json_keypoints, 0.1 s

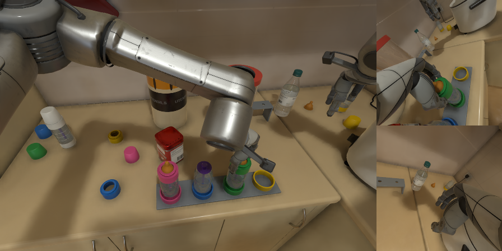R 513 -496 224, 0 0 -100, 70 -71 0, 45, tips 14 20 134, 26 81 136, 7 82 135, -11 44 71. L 421 -198 129, 1 0 -100, -69 73 0, 47, tips 13 -18 134, 25 -82 135, 6 -81 134, -11 -47 60. Base. Head -8 42. Camera 136 -13 545, 73 -10 -67, -14 -99 0
{"right": {"points": [513.6, -496.3, 343.9, 490.5, -472.7, 224.0, 536.4, -518.9, 223.7], "thumb": [13.6, 20.2, 134.0], "index": [26.1, 81.5, 135.6], "middle": [6.6, 81.7, 135.0], "ring": [-10.9, 43.6, 71.2]}, "left": {"points": [420.1, -198.4, 249.0, 397.9, -173.4, 129.0, 443.9, -222.1, 129.1], "thumb": [13.3, -18.0, 133.7], "index": [25.2, -81.7, 135.0], "middle": [6.3, -80.6, 134.3], "ring": [-11.4, -46.8, 60.2]}, "base": [0.0, 0.0, 0.000], "head": [-0.137, 0.734]}

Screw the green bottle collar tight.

{"right": {"points": [514.1, -496.6, 343.7, 490.9, -472.9, 223.9, 536.9, -519.3, 223.6], "thumb": [13.5, 20.3, 134.0], "index": [26.1, 81.1, 135.3], "middle": [6.6, 81.0, 135.4], "ring": [-10.9, 43.6, 70.6]}, "left": {"points": [419.6, -197.1, 240.2, 409.1, -172.6, 120.3, 429.8, -220.3, 120.0], "thumb": [16.2, -52.6, 124.6], "index": [23.6, -64.8, 132.0], "middle": [6.3, -65.0, 130.4], "ring": [-11.6, -47.1, 60.2]}, "base": [-0.1, 0.0, 0.000], "head": [-0.135, 0.731]}
